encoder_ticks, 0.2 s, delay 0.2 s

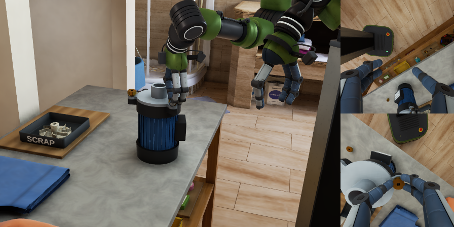R joints -8 -6 109 -41 -112 -85, 406 -241 213, -1 0 -100, 16 99 0, 16, tips 0 -16 144, 12 15 146, -12 17 147. L joints -52 -18 132 -31 -87 -133, 305 27 284, 0 0 -100, 100 1 0, 63, tips 0 41 145, 12 -39 146, -12 -40 146. Torso joints 830. Base. Camera 951 617 588, -49 -78 -38, -86 52 4
1952,1983,3287,1579,778,1075,16,0,-16,144,12,15,146,-12,17,147,1456,1842,3548,1695,1055,534,63,0,41,145,12,-39,146,-12,-40,146,830,0,0,2048

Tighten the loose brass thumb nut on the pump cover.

1953,1984,3287,1578,781,1071,26,0,-22,145,12,22,147,-12,23,147,1456,1843,3547,1695,1055,534,64,0,41,145,12,-40,146,-12,-40,146,830,0,0,2048
